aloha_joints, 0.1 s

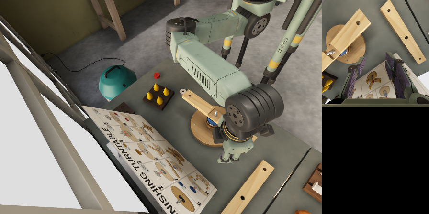R joints 16 105 -80 84 -76 104 -68, 714 248 141, -1 -4 -100, 65 76 -4, 54. Torso joints 568. Base. Camera 914 292 661, -27 -47 -84, -73 67 -14
[0.279, 1.836, -1.391, 1.465, -1.330, 1.815, -1.194, 0.45, 0.568, 0.000, 0.000, 0.000]

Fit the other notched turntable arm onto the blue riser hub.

[0.200, 1.848, -1.452, 1.363, -1.336, 1.772, -1.387, 0.45, 0.567, 0.000, 0.000, 0.000]
